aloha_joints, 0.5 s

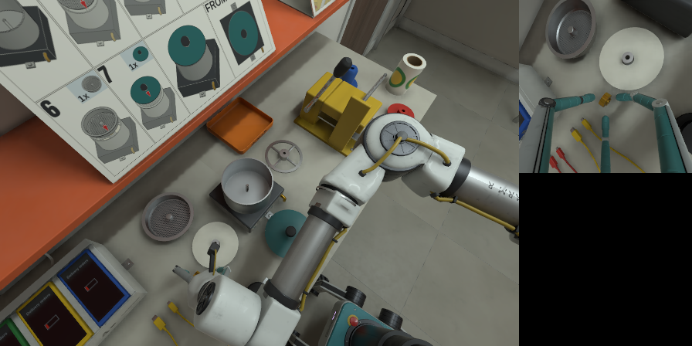R joints 93 6 -106 95 65 -74 -87, 633 144 35, 37 2 -93, -93 -5 -38, 48, tips 0 -30 199, 26 15 199, -26 15 200. Torso joints 318. Camera 508 110 725, 20 -40 -89, -84 -53 5
[1.631, 0.099, -1.845, 1.658, 1.142, -1.298, -1.521, 0.27, 0.000, -0.030, 0.199, 0.026, 0.015, 0.199, -0.026, 0.015, 0.200, 0.318]

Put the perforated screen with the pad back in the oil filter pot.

[1.615, 0.113, -1.859, 1.696, 1.112, -1.298, -1.487, 0.27, 0.000, -0.029, 0.199, 0.027, 0.016, 0.199, -0.026, 0.015, 0.200, 0.318]
